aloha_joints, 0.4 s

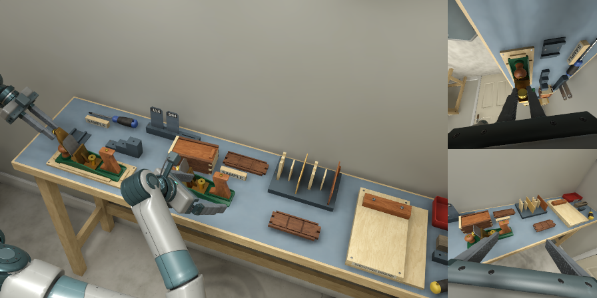R joints 57 67 -27 138 -123 104 61, 565 -414 237, 73 -15 -67, -21 -98 0, 128. L joints 111 71 -119 124 -57 33 138, 525 199 127, 23 -76 -61, 96 28 0, 24. Torso joints 672. Base. Camera -42 -871 1200, 58 38 -72, 59 -81 4
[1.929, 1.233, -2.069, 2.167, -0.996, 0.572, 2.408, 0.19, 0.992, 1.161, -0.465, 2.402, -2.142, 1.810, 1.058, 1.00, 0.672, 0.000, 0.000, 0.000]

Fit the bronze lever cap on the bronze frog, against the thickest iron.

[1.991, 1.154, -2.122, 2.170, -1.048, 0.560, 2.517, 0.00, 0.993, 1.161, -0.464, 2.401, -2.141, 1.811, 1.057, 1.00, 0.671, 0.000, 0.000, 0.000]
